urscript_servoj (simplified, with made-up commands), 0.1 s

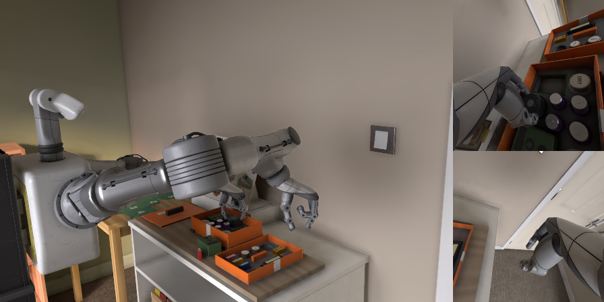R joints 115 102 -113 108 -103 64 -120, 549 -480 235, 0 0 -100, 87 -49 0, 16, tips 15 28 134, 16 74 135, 7 47 81, -11 44 71. L joints 68 37 -64 98 61 -59 27, 693 -5 79, -1 -1 -100, -66 75 0, 30, tips 13 -18 134, 16 -80 135, 7 -48 68, -11 -46 60. Torso joints 628. Base. Camera -212 -1167 665, 59 78 -21, 79 -61 -4
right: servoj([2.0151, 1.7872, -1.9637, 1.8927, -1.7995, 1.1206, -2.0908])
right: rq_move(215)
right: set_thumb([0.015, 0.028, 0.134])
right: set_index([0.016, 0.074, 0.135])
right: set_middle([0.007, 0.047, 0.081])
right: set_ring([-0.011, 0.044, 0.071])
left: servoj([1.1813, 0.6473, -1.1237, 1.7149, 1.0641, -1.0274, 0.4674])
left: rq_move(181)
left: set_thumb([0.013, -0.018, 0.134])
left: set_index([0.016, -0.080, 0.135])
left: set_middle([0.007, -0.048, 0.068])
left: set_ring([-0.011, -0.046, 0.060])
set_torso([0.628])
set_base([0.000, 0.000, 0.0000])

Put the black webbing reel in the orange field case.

right: rq_move(214)
right: set_middle([0.006, 0.047, 0.081])
right: set_ring([-0.011, 0.043, 0.072])
left: servoj([1.1771, 0.6450, -1.1259, 1.7133, 1.0581, -1.0246, 0.4685])
left: rq_move(218)
left: set_thumb([0.012, -0.036, 0.131])
left: set_index([0.019, -0.063, 0.131])
left: set_ring([-0.011, -0.045, 0.061])
set_base([0.000, 0.000, 0.0001])
